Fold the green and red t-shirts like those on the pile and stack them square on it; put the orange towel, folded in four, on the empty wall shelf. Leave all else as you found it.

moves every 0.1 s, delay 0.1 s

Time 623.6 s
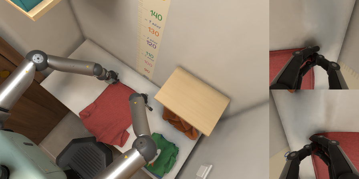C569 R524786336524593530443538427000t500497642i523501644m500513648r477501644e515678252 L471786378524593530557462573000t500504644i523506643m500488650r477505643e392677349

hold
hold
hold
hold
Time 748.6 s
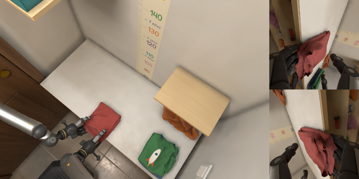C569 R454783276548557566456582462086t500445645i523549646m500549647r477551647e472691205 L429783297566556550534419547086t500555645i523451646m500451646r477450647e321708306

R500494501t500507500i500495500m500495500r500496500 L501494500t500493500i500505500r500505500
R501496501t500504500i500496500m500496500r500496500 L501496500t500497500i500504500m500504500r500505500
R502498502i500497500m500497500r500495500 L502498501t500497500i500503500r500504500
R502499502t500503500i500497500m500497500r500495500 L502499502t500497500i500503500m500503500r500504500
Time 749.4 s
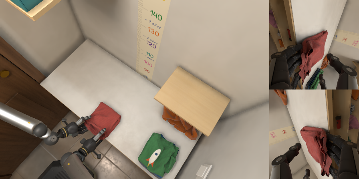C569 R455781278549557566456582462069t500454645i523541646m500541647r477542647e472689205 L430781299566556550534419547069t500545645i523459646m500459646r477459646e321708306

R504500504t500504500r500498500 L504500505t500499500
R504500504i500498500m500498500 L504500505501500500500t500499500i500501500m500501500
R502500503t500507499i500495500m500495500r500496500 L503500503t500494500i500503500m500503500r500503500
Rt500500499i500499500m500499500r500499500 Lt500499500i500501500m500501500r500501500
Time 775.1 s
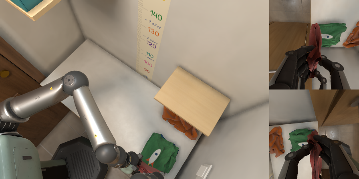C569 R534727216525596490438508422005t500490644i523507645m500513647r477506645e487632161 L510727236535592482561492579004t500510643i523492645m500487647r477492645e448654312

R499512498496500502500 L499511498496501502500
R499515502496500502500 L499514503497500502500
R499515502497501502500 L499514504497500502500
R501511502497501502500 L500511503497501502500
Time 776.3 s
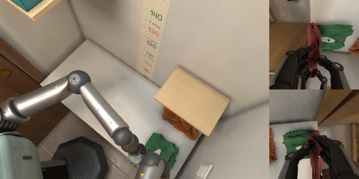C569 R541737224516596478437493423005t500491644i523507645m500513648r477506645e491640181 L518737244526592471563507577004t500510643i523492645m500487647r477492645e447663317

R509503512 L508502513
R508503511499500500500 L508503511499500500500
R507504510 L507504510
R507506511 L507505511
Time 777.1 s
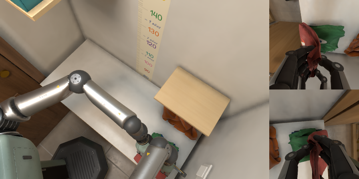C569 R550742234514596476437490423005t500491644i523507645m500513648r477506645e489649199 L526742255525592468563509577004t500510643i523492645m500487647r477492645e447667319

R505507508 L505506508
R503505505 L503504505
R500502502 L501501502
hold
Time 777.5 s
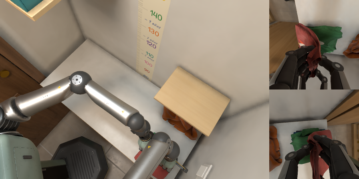C569 R552745238514596476437490423005t500491644i523507645m500513648r477506645e488655207 L528745258524592468563511577004t500510643i523492645m500487647r477492645e447668318

L498499500
hold
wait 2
R498500498
R498500497
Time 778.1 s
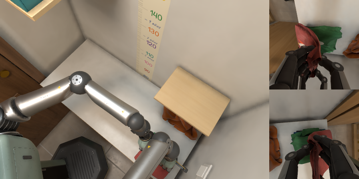C569 R552745238514596476437490423005t500491644i523507645m500513648r477506645e488655207 L528745258524591468563510577004t500509643i523492645m500487647r477492645e447668319

hold
hold
hold
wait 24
R500502501 L500501501
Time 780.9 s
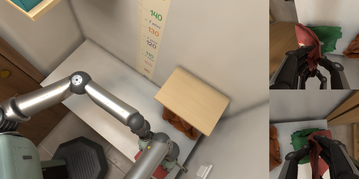C569 R552745237514596476437490423005t500491644i523507645m500513648r477506645e488655206 L528745258524592468563510577004t500510643i523492645m500487647r477492645e447668319

R502504503501500500500 L502503503500500499500
R504507505 L505506506501500498500
R505509506501500499500 L506508508501500498500
R506510507502500499500 L506510508501500498500
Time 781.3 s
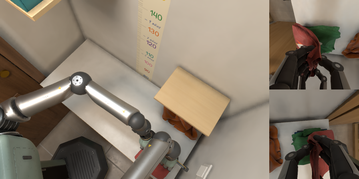C569 R554748240514596477437491423005t500491644i523507645m500513648r477506645e488658209 L530748260526591468564509577004t500510643i523492645m500487647r477492645e447669318

R505510507502500499500 L506510508501499498500
R505510507502500499500 L506510507501499498500
R505510506502500499500 L505509508501500498500
R504510505502500498500 L504510507501500498500
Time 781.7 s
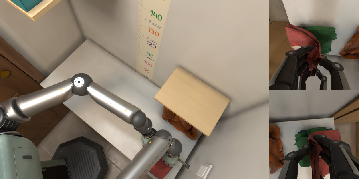C569 R557752243515597480437493422005t500491644i523507645m500513648r477506645e486665214 L534752263528591470563506577004t500510643i523492645m500487647r477492645e448672318

R503511505 L504510507501499498500
R503511504502500498500e494525511 L504511506501499497500e500504499
R503511505503500498500e496524509 L504511506501499497500
R502512504503500498500e497518505 L504510506502499498500
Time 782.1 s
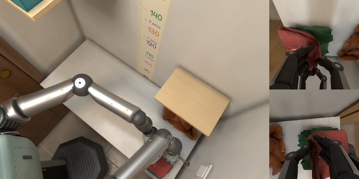C569 R560757246517597483437497422005t500490644i523507645m500513648r477506645e484673218 L536758266531591471563503578004t500510643i523492645m500487647r477492645e448674318

R502512504503499497500e500514502 L503511506503499498500
R502511503503499497500 L503511505503499497500
R502512502503500497500 L503513505503499497500
R501512503503500497500 L503512505503499497500
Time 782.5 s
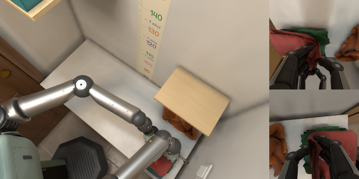C569 R562763249521597487438502422005t500490644i523507645m500513648r477506645e484678218 L538763269535590475562498579004t500510643i523492645m500487647r477492645e448676318

R501512503504500498500 L502512505503499497500
R500510502503500498500m500489496 L501509503503500498500
R499507500502499498500 L500507502502500499500
hold
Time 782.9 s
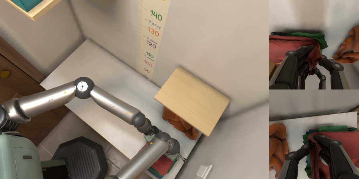C569 R564769251524597491438508422005t500490644i523507645m500513648r477506645e485681217 L540768271538590480561492579004t500510643i523492645m500487647r477492645e448679317

R498499498 L499500500
hold
hold
hold
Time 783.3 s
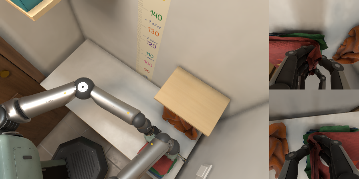C569 R564769251524597492439508421005t500490644i523507645m500513648r477506645e485681216 L540769271538590480561492579004t500510643i523492645m500487647r477492645e448680317

hold
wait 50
R495494495499501500500 L497494497499500500500
R494488491498501501500 L495488493499500501500
R492482487496501502500 L493481490498501503500
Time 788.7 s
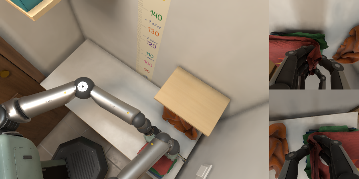C569 R564767251524597490438507422005t500490644i523507645m500513648r477506645e485680216 L540767271538590479561493579004t500510643i523492645m500487647r477492645e448679317

R490478484495501502500 L492477487497502504500
R488476484495501503500 L491476486496501504500
R488475483495501503500 L489476485496501504500
R487476484496500502500 L488476486497501503500
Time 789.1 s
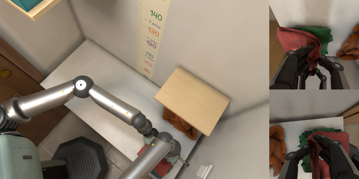C569 R560758245520597484437500422005t500490644i523507645m500513648r477506645e487672213 L536758265532591474562500578004t500510643i523492645m500487647r477492645e448675317

R486476483497500502500 L488475487498501502500
R486476482 L488476486498501502500
R486476483499501501500i500496499 L488476486
R487477483 L487477486
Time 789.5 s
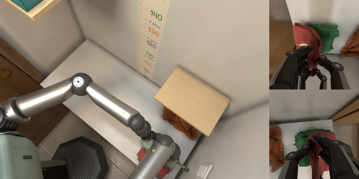C569 R555748239518596480437496422005t500490644i523507645m500513648r477506645e490661204 L532748259529591471563505577004t500509643i523492645m500487647r477492645e448670317

R487478484498500501500 L486477485499500501500
R486479484e499479485 L486479485
R485480483e499477481 L485481484
R485481481501500500500e498475476 L484481483501500499500
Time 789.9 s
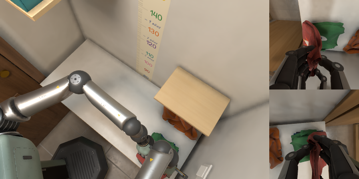C569 R550739232517596479438494422005t500490644i523506646m500513648r477506645e492650194 L526739252528591470563506578004t500509643i523492645m500487647r477492645e447666318

R484482480502500499500e497476472 L484481482502500498500
R483483479502500498500 L483482480502500498500e501486493
R483485478502500498500 L482485479502500498500e501487493
R483490478503500498500 L482490480502499498500e503493491
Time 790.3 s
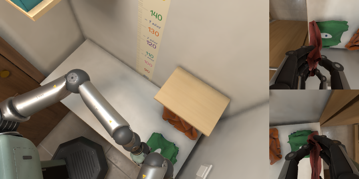C569 R543731223519596482438497422005t500490644i523506646m500513648r477506645e491639180 L520731244531591473563502578004t500509643i523492645m500487647r477492645e447660317

R483495479 L482495480502499499500
R486500483502500499500 L485499483502500499500
R489503488 L489502488
R493505493 L493505493
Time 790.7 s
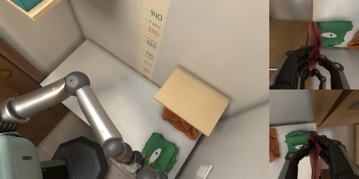C569 R537730215521597485438502422005t500490644i523506646m500513648r477506645e490636166 L514730235533591476562498578004t500510643i523492645m500487647r477492645e448658313

R498508497499500499500 L496508497499500500500
R500511499498500499500 L498511500498500500500
R500512499497500500500 L500511501
R501509502497501501500 L501508503498501501500
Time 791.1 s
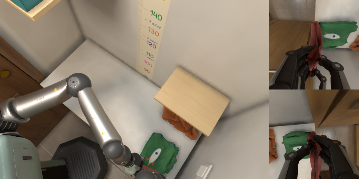C569 R536734214522596484438501421005t500490644i523506646m500513648r477506645e490637164 L513734234532591475562500578004t500510643i523492645m500487647r477492645e449660313

R503505505498501501500 L503504506498501501500
R506503510498500501500 L506502511498500501500
R509502513498500502500 L509501514498500502500
R511501516498501502500 L511501517498501502500
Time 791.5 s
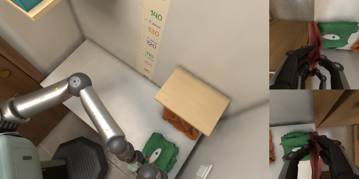C569 R539737216520596480438497422005t500490644i523506646m500513648r477506645e491640170 L515737237530591472563503578004t500509643i523492645m500487647r477492645e448663314

R512501517498501501500 L512501518498501501500
R512502517497500501500 L511501517497501501500
R510502515 L510502516
R509503513499500501500 L509503514499500501500
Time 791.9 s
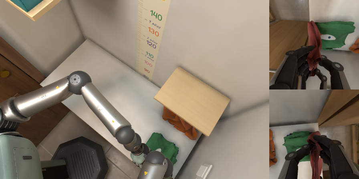C569 R544738224517596477437492423005t500490644i523506646m500513648r477506645e492643182 L521738244528591468564508577004t500509643i523492645m500487647r477492645e447665317

R509504512499500500500 L509503512499500501500
R508506511499500500500 L509505511
R508507511 L508507512
R507509511 L507508512
